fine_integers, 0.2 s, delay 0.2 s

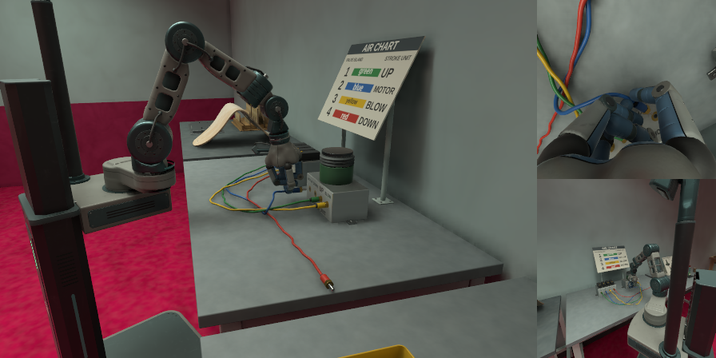R 432 -334 47, 16 -8 -98, 87 -46 18, 0, tips 0 21 128, 20 0 155, 0 -19 96, 1 0 148. Base. Camera -270 -1094 420, 60 74 -31, 77 -63 -1
43188,-33385,4715,25542,15441,1424,0,0,2141,12805,1964,0,15515,0,-1856,9567,137,0,14760,0,0,0

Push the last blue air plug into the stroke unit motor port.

43961,-33650,4793,25388,15491,1621,0,0,2883,12078,311,0,14593,0,-2303,9706,485,0,14633,0,0,-1
